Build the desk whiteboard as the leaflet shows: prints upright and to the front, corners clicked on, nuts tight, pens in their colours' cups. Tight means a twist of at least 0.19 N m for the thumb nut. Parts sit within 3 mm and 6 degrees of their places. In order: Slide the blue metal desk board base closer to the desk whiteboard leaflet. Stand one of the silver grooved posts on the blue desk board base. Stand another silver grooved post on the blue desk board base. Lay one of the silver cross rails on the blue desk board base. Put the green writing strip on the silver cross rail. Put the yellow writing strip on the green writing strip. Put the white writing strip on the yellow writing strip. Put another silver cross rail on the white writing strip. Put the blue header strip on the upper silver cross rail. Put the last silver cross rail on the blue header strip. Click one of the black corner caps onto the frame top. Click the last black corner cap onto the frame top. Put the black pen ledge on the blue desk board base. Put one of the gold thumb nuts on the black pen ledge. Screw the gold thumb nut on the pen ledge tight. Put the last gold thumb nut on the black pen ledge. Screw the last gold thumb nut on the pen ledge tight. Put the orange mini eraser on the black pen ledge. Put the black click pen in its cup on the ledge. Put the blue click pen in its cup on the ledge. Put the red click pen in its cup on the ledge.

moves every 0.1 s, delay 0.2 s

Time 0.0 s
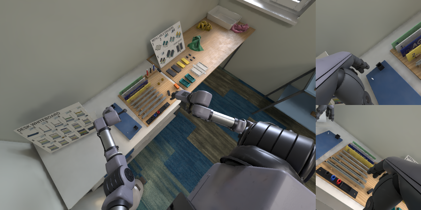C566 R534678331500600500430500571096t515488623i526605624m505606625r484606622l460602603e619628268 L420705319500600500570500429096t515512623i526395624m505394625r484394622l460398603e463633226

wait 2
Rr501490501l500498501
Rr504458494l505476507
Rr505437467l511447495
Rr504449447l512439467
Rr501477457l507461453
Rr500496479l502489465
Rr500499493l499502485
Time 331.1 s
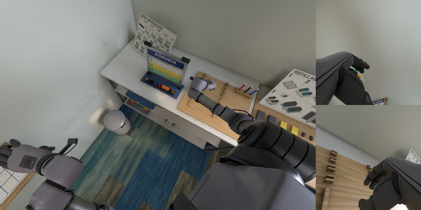C566 R597692371525597503584477549030t515524624i522569626m505570625r489540566l473538559e602634286 L381617257434571526572569492096t515512623i526395624m505394625r484394622l460398603e462650184

R548489505496505496500
R555487504496508497500i500499500
R557484502496511498500t500501500
R553484500497513499500
R546486499498513500500
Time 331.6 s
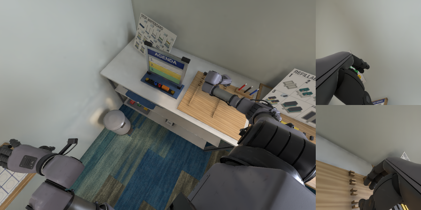C566 R621686373531595494587475543029t515524624i522569626m505569625r489540566l473538559e613622292 L381617257434571526572569492096t515512623i526395624m505394625r484394622l460398603e462650184

R542486498499513501500
R545486496501516504500m500499500
R551484494502521506500
R557487494505522508500
R560493495509518510500i500499500
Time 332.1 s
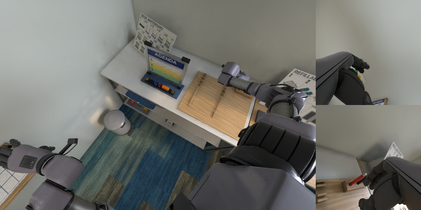C566 R646679372524596485596479519028t515525624i522568626m505568625r489540566l473538559e623603300 L381617257434571526572569492096t515512623i526395624m505394625r484394622l460398603e462650184

R555503497511509510500t500501500
R548512499511500507500
R536521499508497504500
R519529498504497501500
R503529499
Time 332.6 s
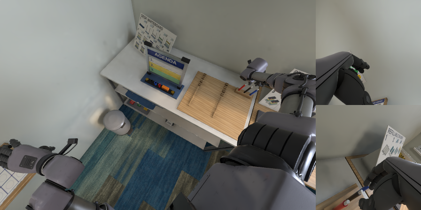C566 R676680371506600499600494498027t515526624i522567626m505568625r489540566l473538559e626594302 L381618257434571526572569492096t515512623i526395624m505394625r484394622l460398603e462650184

R497524500
R497515500
hold
hold
hold
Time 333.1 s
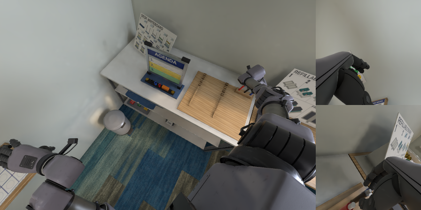C566 R677690371506600500600494499026t515526624i522567626m505568625r489540566l473538559e617609301 L381617257434571526572569492096t515512623i526395624m505394625r484394622l460398603e462650184

hold
hold
hold
R499501500
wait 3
Rt500502500i500497500m500498500
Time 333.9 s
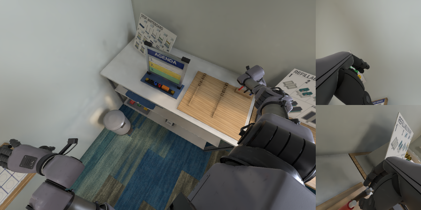C566 R676690371506600500600494500026t515526624i522567626m505568625r489540566l473538559e617609301 L381617257434571526572569492096t515512623i526395624m505394625r484394622l460398603e462650184

Rt500505500i499494500m500495500
Ri499494500
Rt500504500i499494500m500495500
Rt500504500i499494500m500495500
Rt500504500m500495500
Rt500504500m500495500
